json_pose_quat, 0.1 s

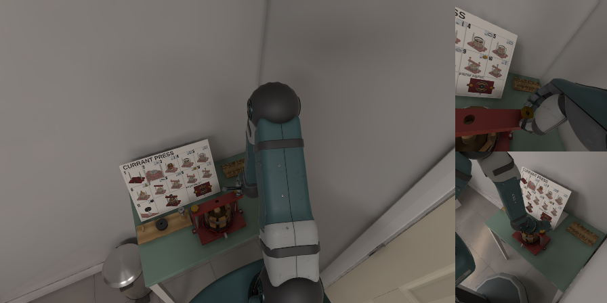R 491 -102 210, 10 18 -98, 85 -53 -1, 22, tips 14 28 124, 24 64 126, 7 64 125. Base. Camera 14 142 1014, 64 -26 -72, -38 -93 0
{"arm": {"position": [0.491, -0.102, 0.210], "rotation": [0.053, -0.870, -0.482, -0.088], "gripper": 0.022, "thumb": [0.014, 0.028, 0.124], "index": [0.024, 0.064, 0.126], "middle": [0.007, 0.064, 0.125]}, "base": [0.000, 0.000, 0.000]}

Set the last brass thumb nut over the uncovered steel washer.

{"arm": {"position": [0.491, -0.102, 0.209], "rotation": [0.060, -0.884, -0.450, -0.116], "gripper": 0.006, "thumb": [0.016, 0.041, 0.121], "index": [0.023, 0.056, 0.124], "middle": [0.006, 0.060, 0.124]}}
